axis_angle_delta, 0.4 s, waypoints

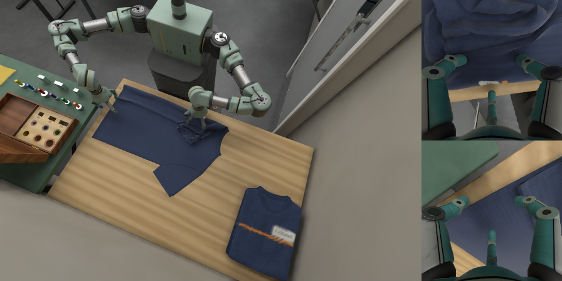R 459 -265 850, 0 0 -100, -50 87 0, 89, tips 0 -53 147, 46 26 147, -45 27 147. L 342 219 825, 0 0 -100, 30 -95 0, 98, tips 0 57 146, 49 -29 147, -49 -28 147. Base. Camera 774 414 1822, -32 -8 -94, -36 93 4

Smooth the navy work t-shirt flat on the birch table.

right position: -0.3 4.8 2.5; rotation: 0.28 -0.04 0.96 6.4; gripper: 8.3; thumb: 0.0 0.2 0.0; index: -0.2 -0.2 0.0; middle: 0.3 -0.2 0.0
left position: 0.1 0.2 2.9; rotation: -0.99 0.14 -0.04 0.7; gripper: 8.5; thumb: 0.0 -0.8 0.0; index: -0.9 0.6 0.0; middle: 0.9 0.5 0.0
base: 0.0 0.0 0.0
